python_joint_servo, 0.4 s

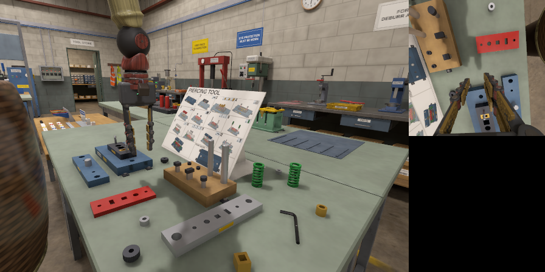R joints 7 14 44 108 3 12 -74, 439 -47 989, 1 1 -100, -90 43 -1, 37. Torso joints 432. Base. Camera 57 -518 1178, 81 53 -26, 55 -83 2
arm.servo_j([0.124, 0.247, 0.775, 1.886, 0.051, 0.216, -1.300])
arm.gripper.move(0.037)
torso.move(0.432)
base.move(0.000, 0.000, 0.000)

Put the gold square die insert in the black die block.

arm.servo_j([0.399, 0.254, 0.781, 1.889, -0.020, 0.201, -1.367])
